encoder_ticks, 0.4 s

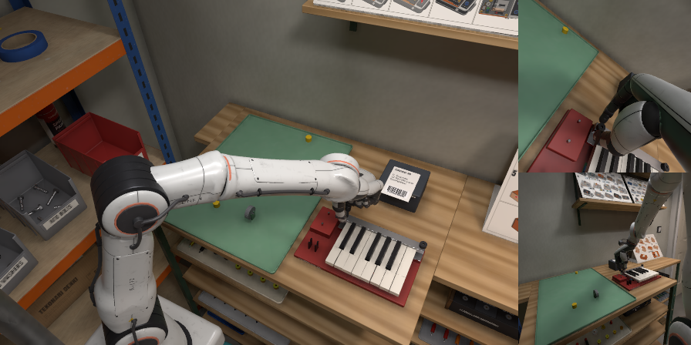R joints 36 11 108 22 40 -65, 577 -278 947, -3 -1 -100, 100 -8 -3, 6, tips 20 47 176, 23 85 178, 9 63 99, -14 58 88, -31 57 80. Torso joints 443. Base. Camera -86 -450 1801, 58 38 -71, 47 -88 -9
2461,2168,3277,2296,2500,1310,6,20,47,176,23,85,178,9,63,99,-14,58,88,-31,57,80,443,0,0,2048

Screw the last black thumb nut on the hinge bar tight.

2461,2168,3277,2295,2501,1311,0,3,54,176,37,78,178,9,63,99,-14,58,89,-30,57,79,443,0,0,2048
